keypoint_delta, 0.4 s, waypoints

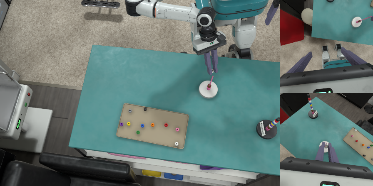R 239 1208 604, 18 87 -46, -92 -1 -38, 16. L 529 1085 771, 0 100 0, -99 0 -14, 128. Base. Camera 2194, -6 92 39, 100 6 0

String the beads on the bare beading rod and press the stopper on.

R505504485486499493515499505 L500500500 B500500500
